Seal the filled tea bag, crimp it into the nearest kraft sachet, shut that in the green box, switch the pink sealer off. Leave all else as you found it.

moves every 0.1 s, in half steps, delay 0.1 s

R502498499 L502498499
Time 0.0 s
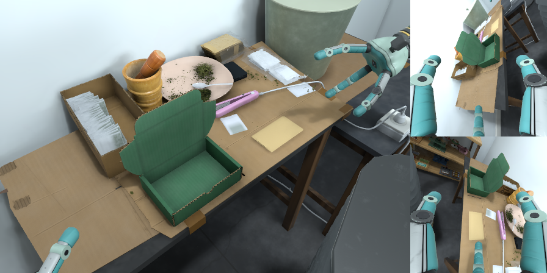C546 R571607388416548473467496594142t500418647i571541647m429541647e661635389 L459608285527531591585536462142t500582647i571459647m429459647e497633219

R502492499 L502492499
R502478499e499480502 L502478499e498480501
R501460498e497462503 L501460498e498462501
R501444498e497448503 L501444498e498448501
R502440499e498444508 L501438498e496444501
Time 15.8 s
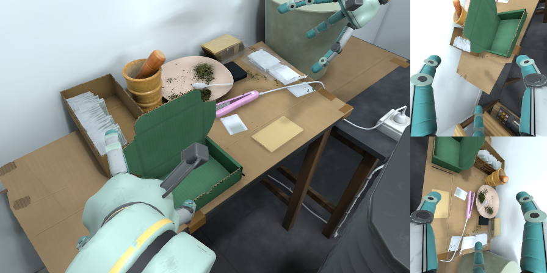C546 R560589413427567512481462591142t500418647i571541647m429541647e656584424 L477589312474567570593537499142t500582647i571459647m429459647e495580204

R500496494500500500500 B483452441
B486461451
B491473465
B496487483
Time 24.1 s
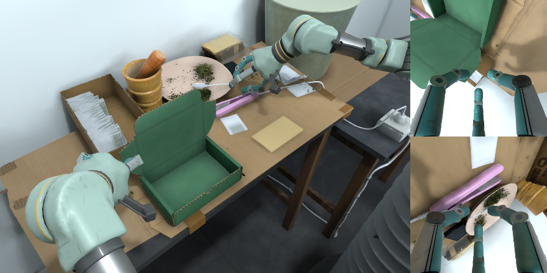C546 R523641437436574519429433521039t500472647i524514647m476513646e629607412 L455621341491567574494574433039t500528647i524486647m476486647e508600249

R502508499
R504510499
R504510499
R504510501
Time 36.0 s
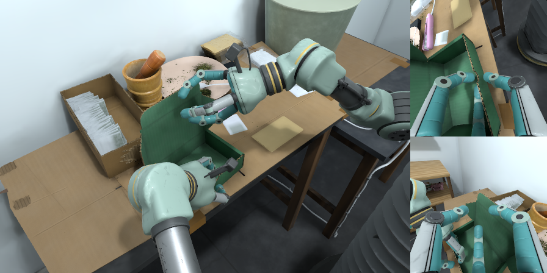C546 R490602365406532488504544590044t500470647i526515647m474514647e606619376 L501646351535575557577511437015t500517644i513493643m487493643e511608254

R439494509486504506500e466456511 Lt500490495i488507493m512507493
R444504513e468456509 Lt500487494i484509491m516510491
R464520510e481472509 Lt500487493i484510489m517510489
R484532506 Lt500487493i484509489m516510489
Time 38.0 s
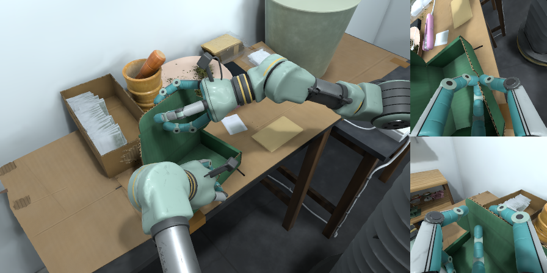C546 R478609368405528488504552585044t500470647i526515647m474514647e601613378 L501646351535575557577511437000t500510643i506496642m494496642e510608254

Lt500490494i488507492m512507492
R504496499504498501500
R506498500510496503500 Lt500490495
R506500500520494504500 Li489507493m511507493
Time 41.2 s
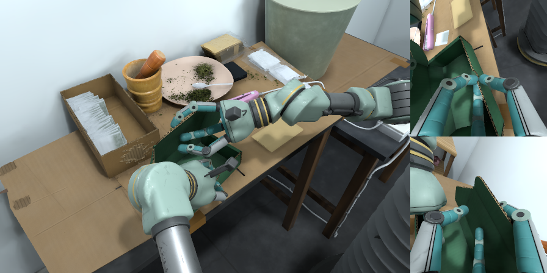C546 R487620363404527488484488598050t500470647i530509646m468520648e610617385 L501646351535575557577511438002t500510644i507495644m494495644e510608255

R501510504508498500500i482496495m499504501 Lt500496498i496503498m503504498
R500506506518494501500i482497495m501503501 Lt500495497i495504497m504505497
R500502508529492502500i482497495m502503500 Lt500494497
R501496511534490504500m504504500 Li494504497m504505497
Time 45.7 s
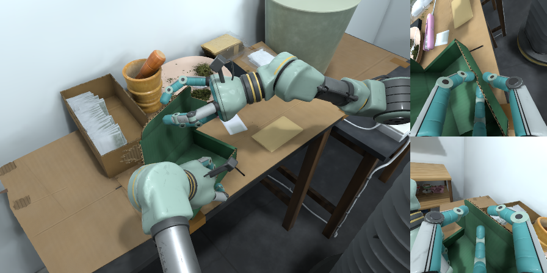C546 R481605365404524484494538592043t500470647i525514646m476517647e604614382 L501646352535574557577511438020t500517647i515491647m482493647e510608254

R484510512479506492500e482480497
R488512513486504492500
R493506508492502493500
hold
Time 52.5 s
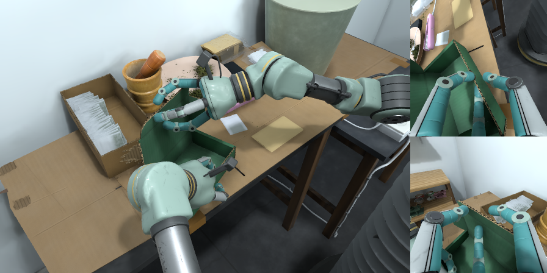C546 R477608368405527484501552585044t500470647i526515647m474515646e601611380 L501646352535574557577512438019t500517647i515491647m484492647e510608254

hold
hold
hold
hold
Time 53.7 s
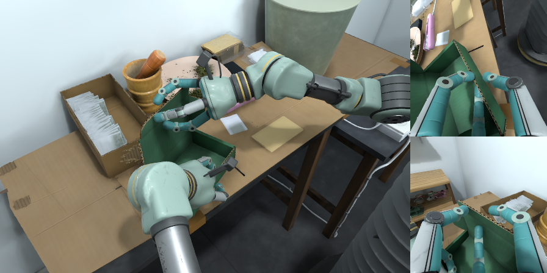C546 R477608368405527484501552585044t500470647i526515647m474515646e601611380 L501646352535574557577512438019t500517647i515491647m484492647e510608254

hold
hold
hold
hold
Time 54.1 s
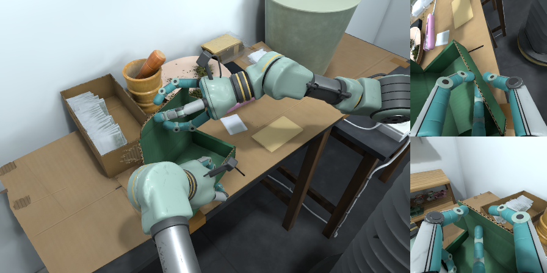C546 R477608368405527484501552585044t500470647i526515647m474515646e601611380 L501646352535574557577512438019t500517647i515491647m484492647e510608254

hold
hold
hold
hold
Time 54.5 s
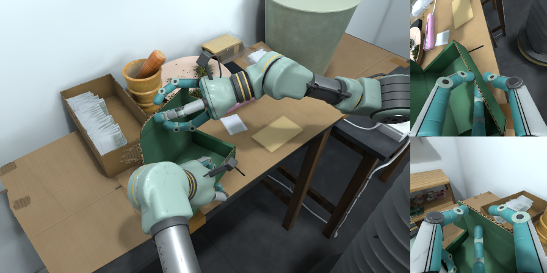C546 R477608368405527484501552585044t500470647i526515647m474515646e601611380 L501646352535574557577512438019t500517647i515491647m484492647e510608254

hold
hold
hold
hold
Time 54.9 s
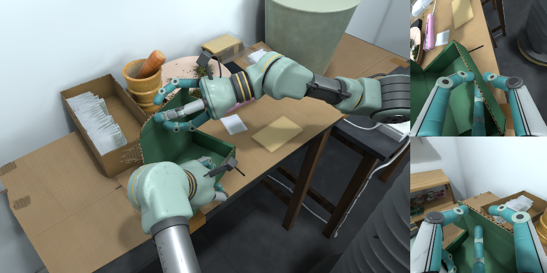C546 R477608368405527484501552585044t500470647i526515647m474515646e601611380 L501646352535574557577512438019t500517647i515491647m484492647e510608254

hold
hold
hold
hold
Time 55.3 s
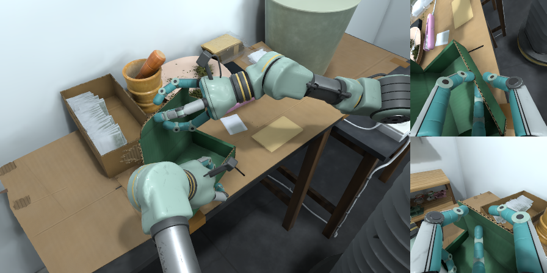C546 R477608368405527484501552585044t500470647i526515647m474515646e601611380 L501646352535574557577512438019t500517647i515491647m484492647e510608254

hold
hold
hold
hold
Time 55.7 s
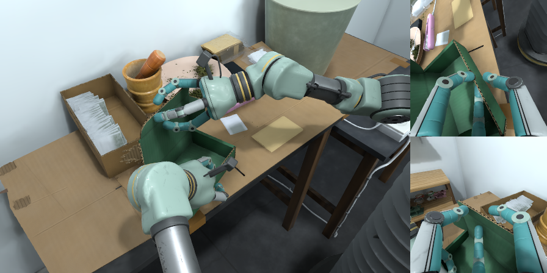C546 R477608368405527484501552585044t500470647i526515647m474515646e601611380 L501646352535574557577512438019t500517647i515491647m484492647e510608254

hold
hold
hold
hold
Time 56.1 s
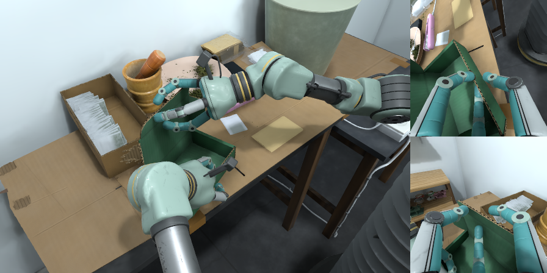C546 R477608368405527484501552585044t500470647i526515647m474515646e601611380 L501646352535574557577512438019t500517647i515491647m484492647e510608254

hold
hold
hold
hold
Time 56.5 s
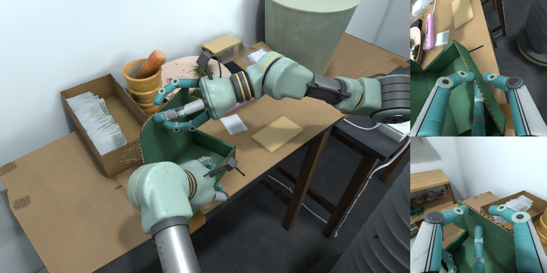C546 R477608368405527484501552585044t500470647i526515647m474515646e601611380 L501646352535574557577512438019t500517647i515491647m484492647e510608254

hold
hold
hold
hold
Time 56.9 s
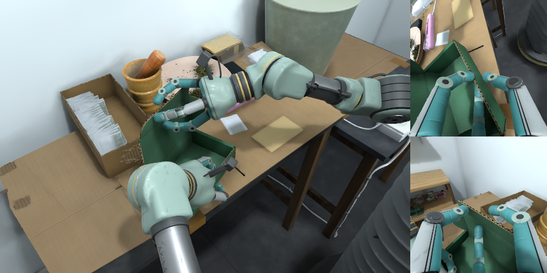C546 R477608368405527484501552585044t500470647i526515647m474515646e601611380 L501646352535574557577512438019t500517647i515491647m484492647e510608254

hold
hold
hold
hold
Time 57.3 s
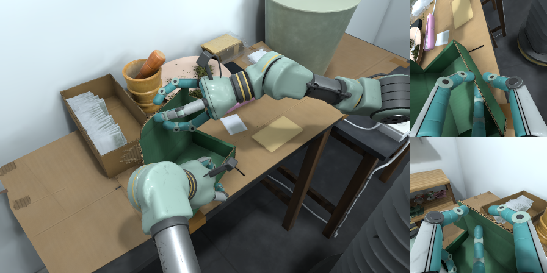C546 R477608368405527484501552585044t500470647i526515647m474515646e601611380 L501646352535574557577512438019t500517647i515491647m484492647e510608254

hold
hold
hold
hold
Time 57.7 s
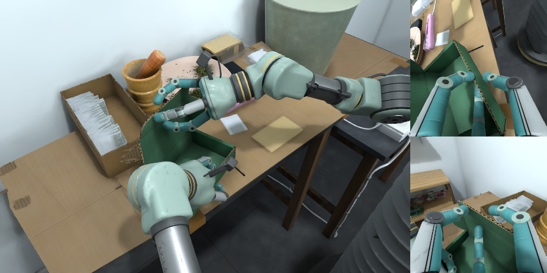C546 R477608368405527484501552585044t500470647i526515647m474515646e601611380 L501646352535574557577512438019t500517647i515491647m484492647e510608254

hold
hold
hold
hold
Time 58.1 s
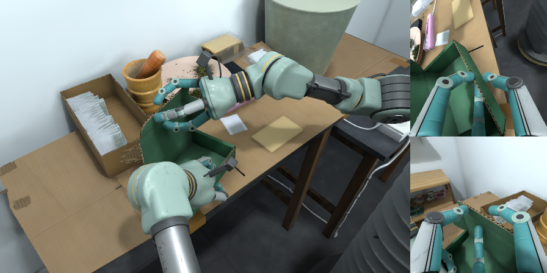C546 R477608368405527484501552585044t500470647i526515647m474515646e601611380 L501646352535574557577512438019t500517647i515491647m484492647e510608254

hold
hold
hold
hold
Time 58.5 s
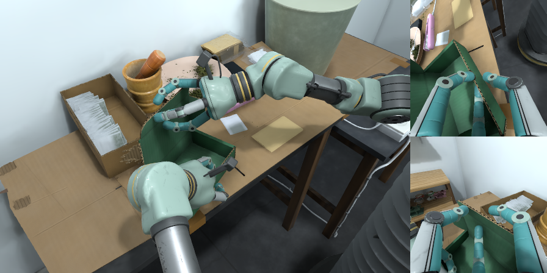C546 R477608368405527484501552585044t500470647i526515647m474515646e601611380 L501646352535574557577512438019t500517647i515491647m484492647e510608254

hold
hold
hold
hold
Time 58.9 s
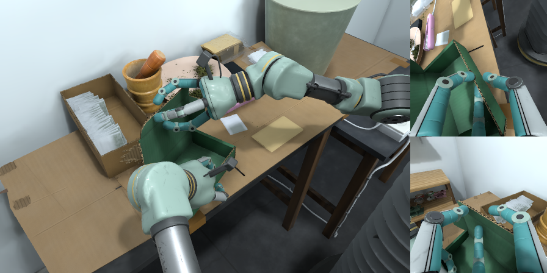C546 R477608368405527484501552585044t500470647i526515647m474515646e601611380 L501646352535574557577512438019t500517647i515491647m484492647e510608254

hold
hold
hold
hold
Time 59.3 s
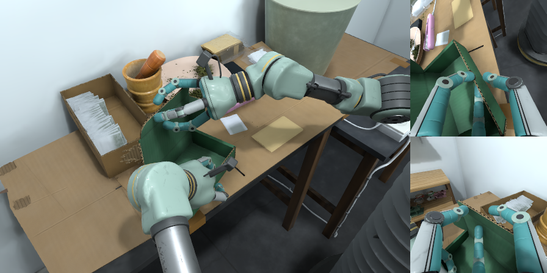C546 R477608368405527484501552585044t500470647i526515647m474515646e601611380 L501646352535574557577512438019t500517647i515491647m484492647e510608254

hold
hold
hold
hold
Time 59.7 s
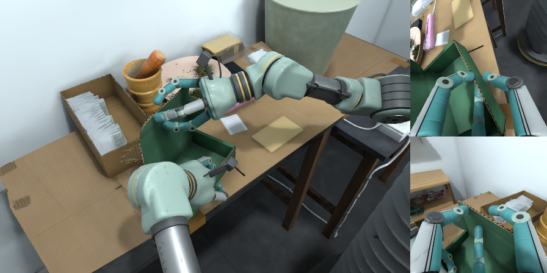C546 R477608368405527484501552585044t500470647i526515647m474515646e601611380 L501646352535574557577512438019t500517647i515491647m484492647e510608254

hold
hold
hold
hold
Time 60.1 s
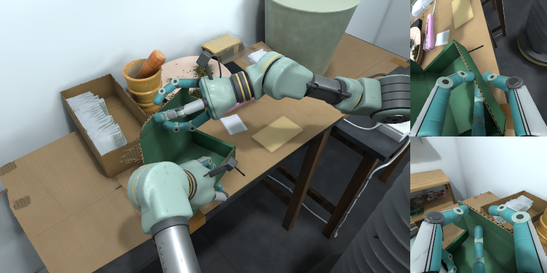C546 R477608368405527484501552585044t500470647i526515647m474515646e601611380 L501646352535574557577512438019t500517647i515491647m484492647e510608254

hold
hold
hold
hold
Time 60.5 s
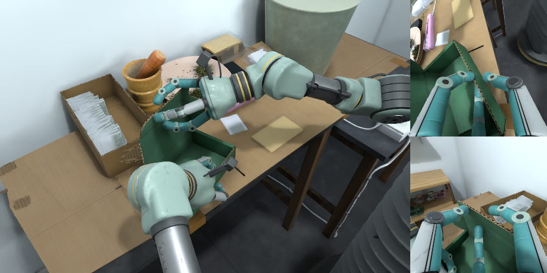C546 R477608368405527484501552585044t500470647i526515647m474515646e601611380 L501646352535574557577512438019t500517647i515491647m484492647e510608254

hold
hold
hold
hold
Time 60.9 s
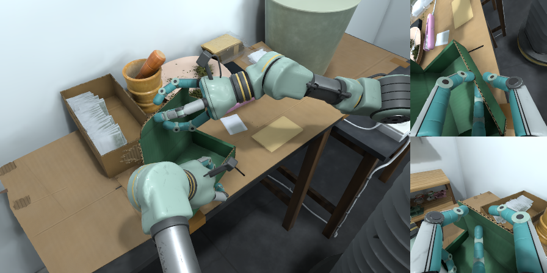C546 R477608368405527484501552585044t500470647i526515647m474515646e601611380 L501646352535574557577512438019t500517647i515491647m484492647e510608254

hold
hold
hold
hold
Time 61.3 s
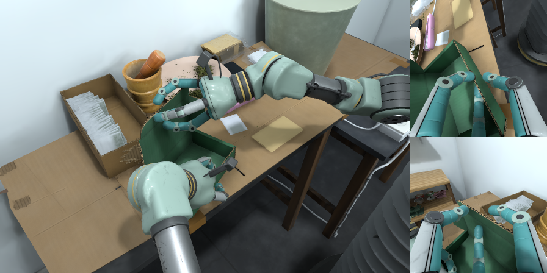C546 R477608368405527484501552585044t500470647i526515647m474515646e601611380 L501646352535574557577512438019t500517647i515491647m484492647e510608254

hold
hold
hold
hold
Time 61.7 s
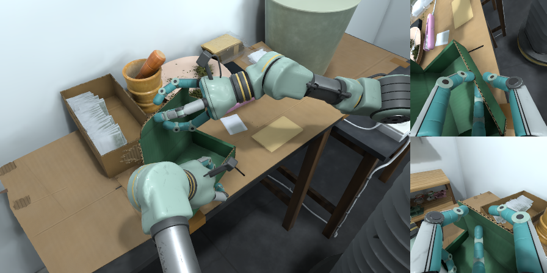C546 R477608368405527484501552585044t500470647i526515647m474515646e601611380 L501646352535574557577512438019t500517647i515491647m484492647e510608254

hold
hold
hold
hold
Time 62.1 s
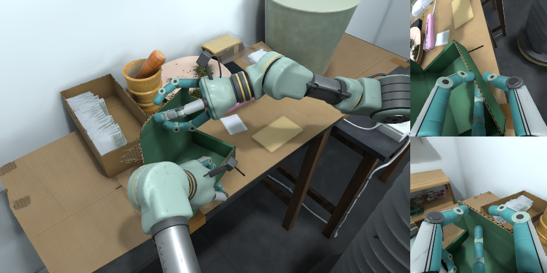C546 R477608368405527484501552585044t500470647i526515647m474515646e601611380 L501646352535574557577512438019t500517647i515491647m484492647e510608254

hold
hold
hold
hold
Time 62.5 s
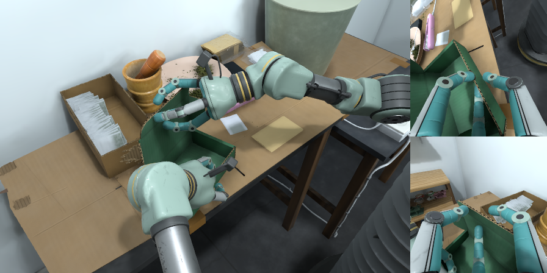C546 R477608368405527484501552585044t500470647i526515647m474515646e601611380 L501646352535574557577512438019t500517647i515491647m484492647e510608254

hold
hold
hold
hold
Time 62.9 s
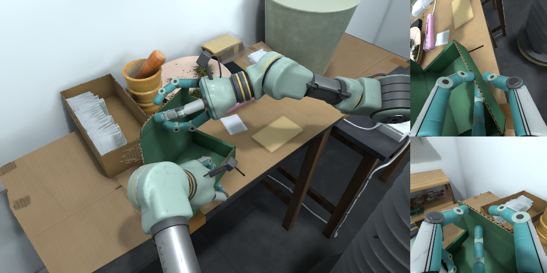C546 R477608368405527484501552585044t500470647i526515647m474515646e601611380 L501646352535574557577512438019t500517647i515491647m484492647e510608254

hold
hold
hold
hold
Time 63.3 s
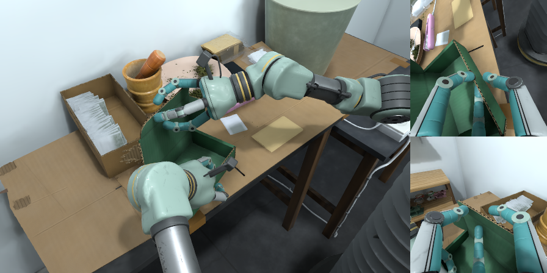C546 R477608368405527484501552585044t500470647i526515647m474515646e601611380 L501646352535574557577512438019t500517647i515491647m484492647e510608254

hold
hold
hold
hold
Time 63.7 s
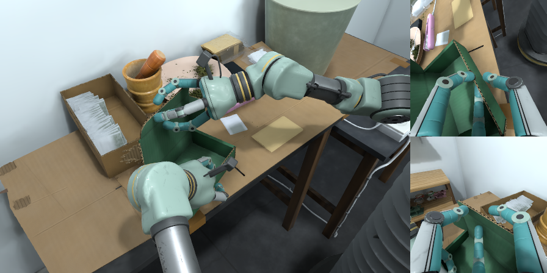C546 R477608368405527484501552585044t500470647i526515647m474515646e601611380 L501646352535574557577512438019t500517647i515491647m484492647e510608254

hold
hold
hold
hold
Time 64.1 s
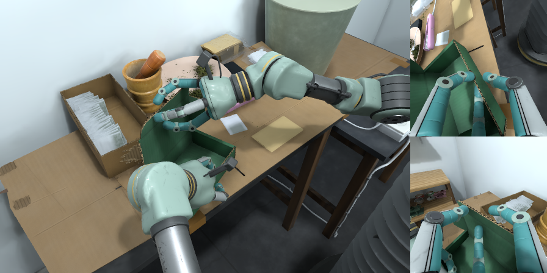C546 R477608368405527484501552585044t500470647i526515647m474515646e601611380 L501646352535574557577512438019t500517647i515491647m484492647e510608254

hold
hold
hold
hold
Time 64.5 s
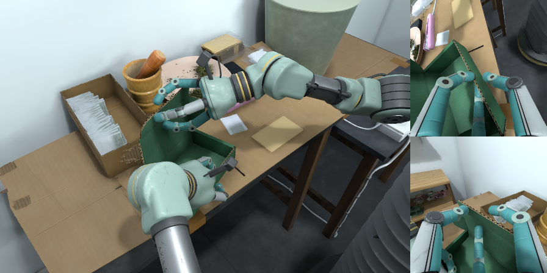C546 R477608368405527484501552585044t500470647i526515647m474515646e601611380 L501646352535574557577512438019t500517647i515491647m484492647e510608254

hold
hold
hold
hold
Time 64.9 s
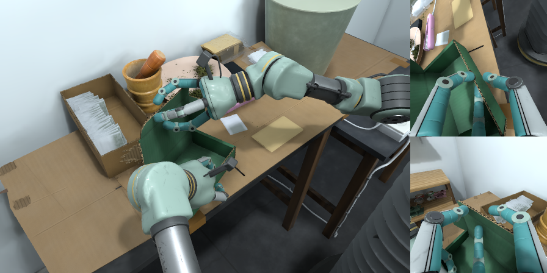C546 R477608368405527484501552585044t500470647i526515647m474515646e601611380 L501646352535574557577512438019t500517647i515491647m484492647e510608254

hold
hold
hold
hold
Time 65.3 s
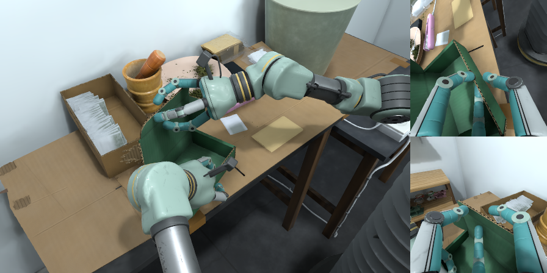C546 R477608368405527484501552585044t500470647i526515647m474515646e601611380 L501646352535574557577512438019t500517647i515491647m484492647e510608254

hold
hold
hold
hold
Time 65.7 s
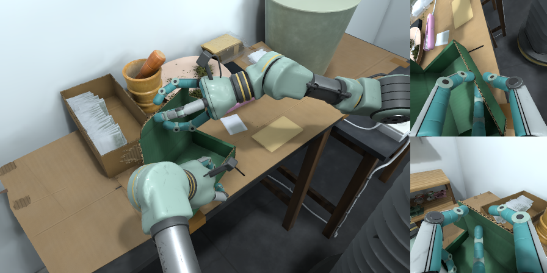C546 R477608368405527484501552585044t500470647i526515647m474515646e601611380 L501646352535574557577512438019t500517647i515491647m484492647e510608254

hold
hold
hold
hold
